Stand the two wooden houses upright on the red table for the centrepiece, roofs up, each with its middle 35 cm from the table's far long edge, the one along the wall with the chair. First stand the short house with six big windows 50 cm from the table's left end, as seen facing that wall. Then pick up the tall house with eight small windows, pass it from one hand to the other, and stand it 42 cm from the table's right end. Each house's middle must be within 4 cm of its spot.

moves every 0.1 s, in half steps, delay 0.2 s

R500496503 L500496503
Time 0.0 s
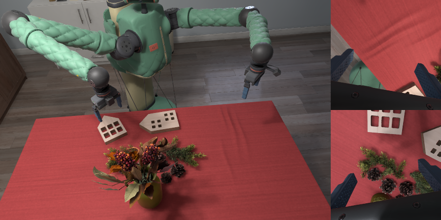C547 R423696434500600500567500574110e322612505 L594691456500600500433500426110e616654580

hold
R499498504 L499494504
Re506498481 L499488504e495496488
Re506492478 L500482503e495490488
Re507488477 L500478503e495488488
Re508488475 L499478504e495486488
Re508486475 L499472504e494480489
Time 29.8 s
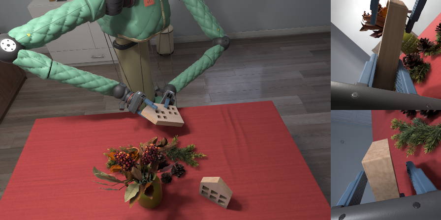C547 R473715447580536452452587485071e333615459 L486725463485475404452587485030e586704596

R500498503500500500460
R500498503500500500460
R500496503500500500469
hold
hold
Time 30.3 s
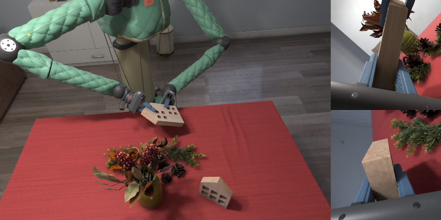C547 R473715447580536452452587486030e333615459 L486725463485476404452587485030e586704596

hold
hold
L500496503498500499540
hold
hold
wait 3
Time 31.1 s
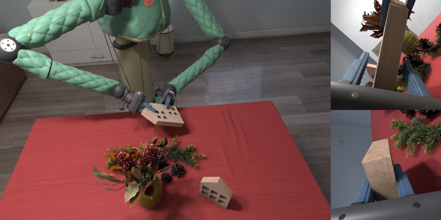C547 R473715447580537452452586486030e333615459 L486725463485475404453587485070e586704596

L501500517
L504506538e507500517
L519510554500500500512e520498531
L542510558e534492543
R486492498500500500500 L564508548500500500531e542482543
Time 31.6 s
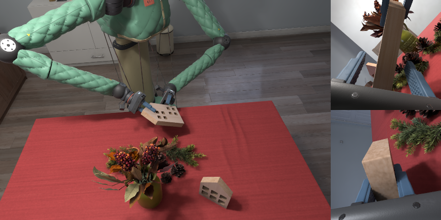C547 R473715447580537452452586486030e333615459 L488726469485475404453587485070e588704600

R458482487499502502500 L577502525e543472533
R428476476496502507500 L573498508499500502510e537472522
R407470469495504514500 L557496505e529476512
R400468465496506520500 L533496505
R400470465494506522500e439450579 L513498503
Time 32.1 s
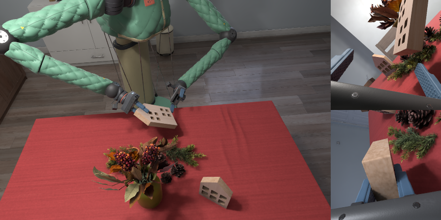C547 R459711442576542451445582485030e320608472 L506728475485475404452586485110e600698610

R403470465494506522500 L506498502
R400468463494506522500
R400468463494506522500
R400468460494506522500
R401470455494506522500
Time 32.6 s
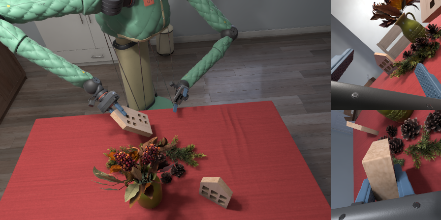C547 R432704432563555445428567485030e308589492 L508728475485475404452586485110e601697610

R402470451494506522500
R407472445494506522500
R409474436494506522500
R422480429494506522500
R432484417494506522500e540458461
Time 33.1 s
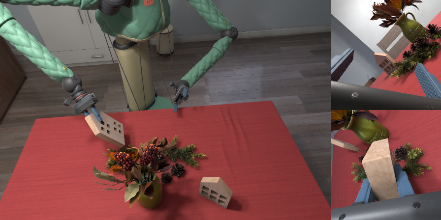C547 R405698418547565440414549486030e309568499 L508728476486475404452586485110e601697610

R449492410494506522500e546476445
R461498399493506523500e540498439
R475504398493506523500e538518435
R483504398494506522500e538528432
R490510396496506523500e537540431
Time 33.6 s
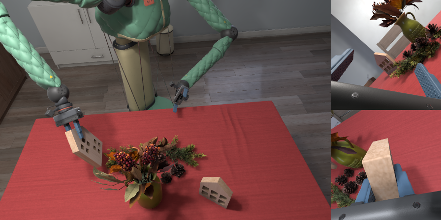C547 R392697392528570435405528489030e320561487 L508728475486475404452586485110e601697610

R499512398494506522500e534556431
R506516399494506522500e539560428
R509516399493506523500e545564425
R512522404494506519500e539576431
R513526416498504511500
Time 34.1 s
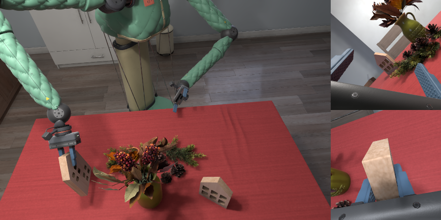C547 R391703362509572431400506494030e330572469 L508728475486475404452586485110e601697611

R510534434498502506500
R506544460
R503550484
R503548497
R502534504
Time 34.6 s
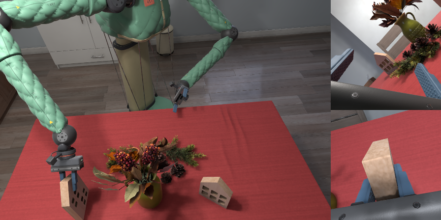C547 R393714346503571430400500496030e334589460 L508728475486475404452586485110e601697611

R502514507
R499498504
hold
hold
hold
hold
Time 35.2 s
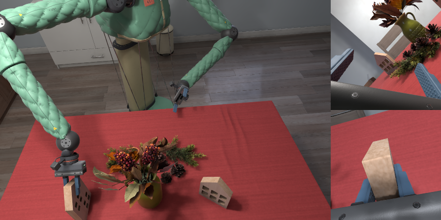C547 R393720346503571430400500496030e334594459 L508728475486475404452586485110e601697611

L499498502
R497492503
hold
R499494504
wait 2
R499498504 L499496502
R499502504
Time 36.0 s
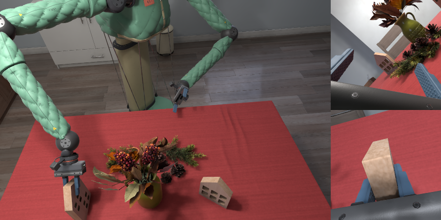C547 R393720345503571430400500496030e334594459 L508728475486475404452586485110e601697611

R499504504
R499502504
R500504506
R499494504
hold
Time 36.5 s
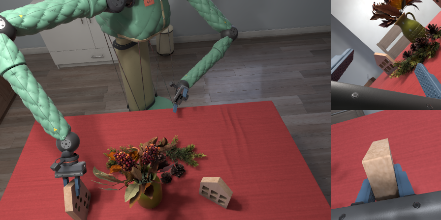C547 R393721345503571430400500496030e334595459 L508728475486475404452586485110e600697610

R500494503
hold
hold
hold
R500496503500500500540
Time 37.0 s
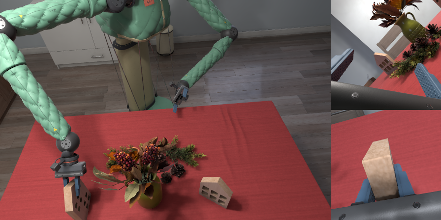C547 R393721346503571430400500496030e334595459 L508728475486475404452586485110e600697610

R500496503
hold
hold
hold
hold
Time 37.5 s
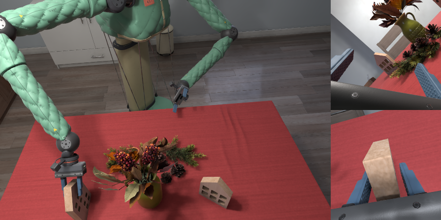C547 R393721345503571430400500496069e334595459 L508728475486475404452586485110e600697610

R499494507500500500509
R500476524
R497454546499500502512
R496432563
R495422575500498500513
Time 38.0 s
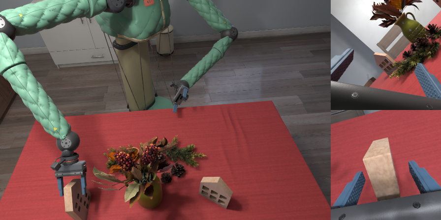C547 R393719348503571430400500496088e334589460 L508728475486475404452586485110e600697610

R497416580
R496422577500500500506
R496436563
R496454544
R498474527
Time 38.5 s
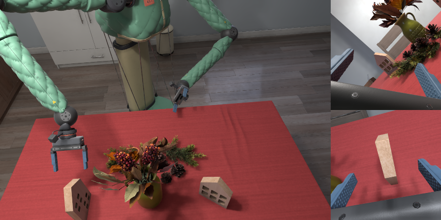C547 R392699368503571429400500495110e332565471 L508728475486475404452586484110e600697610

hold
R500496503
hold
hold
hold
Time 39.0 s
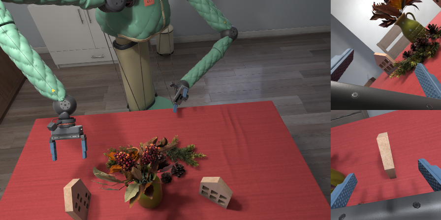C547 R392695372503571430400500495110e332561473 L508728475486475404452586485110e600697610

R502494504
R502494504
hold
R500496503
hold
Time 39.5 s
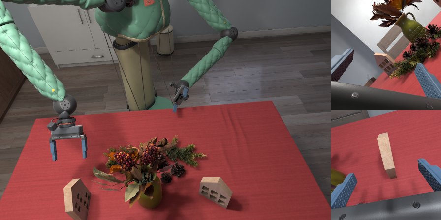C547 R392694372503571430400500495110e332561473 L508728475486475404452586485110e600697610

hold
hold
hold
hold
hold
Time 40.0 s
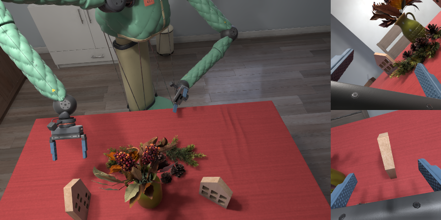C547 R392695372503571430400500495110e332561473 L508728475486475404452586485110e600697610

hold
hold
hold
hold
hold
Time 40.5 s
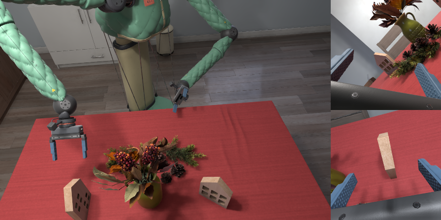C547 R392695372503571430400500495110e332561473 L508728475486475404452586485110e600697610

done
